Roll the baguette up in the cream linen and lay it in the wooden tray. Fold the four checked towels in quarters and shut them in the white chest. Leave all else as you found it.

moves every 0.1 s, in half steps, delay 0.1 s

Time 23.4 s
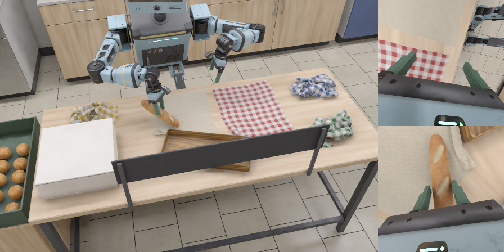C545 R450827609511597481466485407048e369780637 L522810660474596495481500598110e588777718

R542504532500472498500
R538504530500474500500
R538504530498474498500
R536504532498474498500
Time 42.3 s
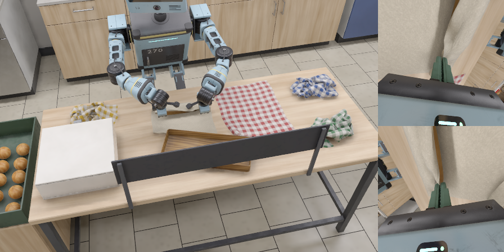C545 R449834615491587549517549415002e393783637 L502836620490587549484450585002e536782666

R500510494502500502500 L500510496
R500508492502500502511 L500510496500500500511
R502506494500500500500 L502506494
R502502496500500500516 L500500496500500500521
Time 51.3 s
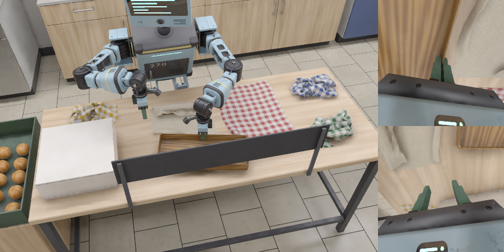C545 R432806580500600500519500402050e360765607 L503835563500600500505500600003e545778629

L460498490498490500500
L456498490498490500500
L454498492498492500500
L452498491498492500500
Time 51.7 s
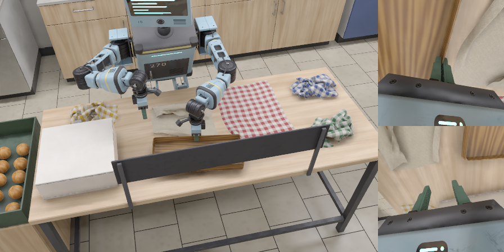C545 R432806580500600500519500402050e360765607 L493835561500600500497500600003e537777627

L452498491498490500500
L454500492498490500500
L460500494498492500500
L472500494498492500500
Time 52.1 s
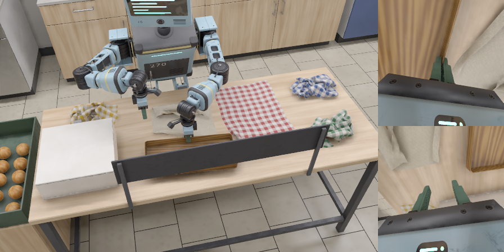C545 R432806580500600500519500402050e360765607 L483835560500600500490500600003e528778624

L480500497498490500500
L490504497
L494506500
L498510500
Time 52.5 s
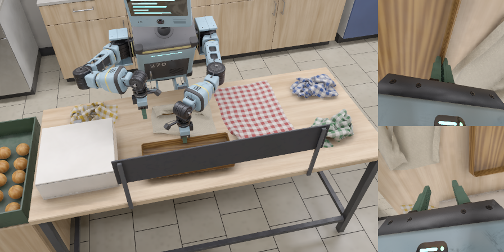C545 R432806580500600500519500402050e360765607 L480836559500600500485500599003e523778624

L500512500
L500510500
L500508500
hold
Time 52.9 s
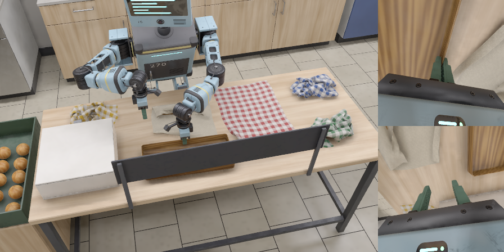C545 R432806580500600500519500402050e360765607 L479838559500600500485500599003e523780624

hold
L500500500500500500512
hold
hold
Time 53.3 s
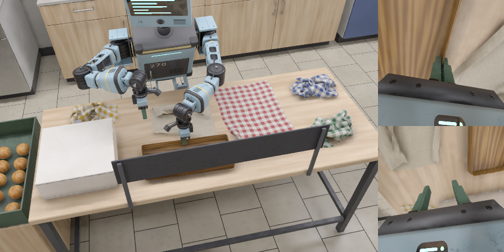C545 R432806580500600500519500402050e360765607 L479839559500600500485500599011e523780624

hold
L500500500500500500515
L500498500
L500494500
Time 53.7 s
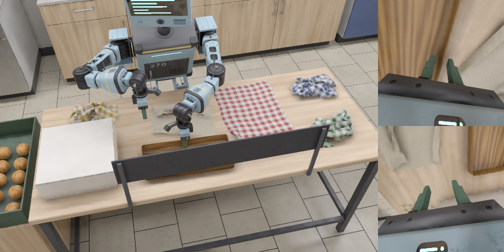C545 R432806580500600500519500402050e360765607 L479839560500600500485500599030e523780624

L502482500
L504468502e508476500
L506452506
L508442508
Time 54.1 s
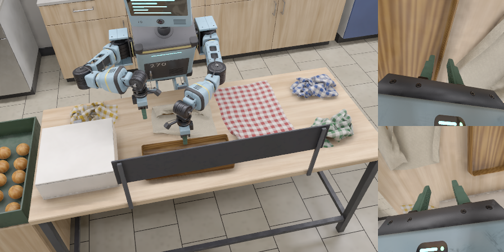C545 R432806580500600500519500402050e360765607 L480833560500600499485501599030e524778624

L510442509
L511452511500500500503
L515466517500500502500
L521476521500498506503
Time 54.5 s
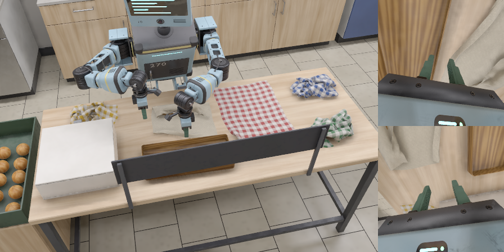C545 R432806580500600500519500402050e360765607 L482822562500600499485501599033e528772625

L529482528500498508500
L536484538500498506503
L546484547500500506500e579494526
L551486551500500508503e586496535
